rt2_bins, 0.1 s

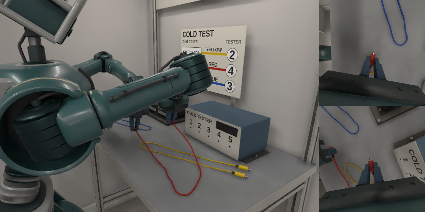R 469 135 95, 2 35 -94, 100 -3 1, 12. L 334 217 56, -1 26 -97, 100 1 -1, 12. Base. Camera 88 -644 424, 37 88 -29, 92 -40 -1

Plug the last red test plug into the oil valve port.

0 125 118 136 128 127 112 255 132 140 137 128 128 112 254 128 128 128
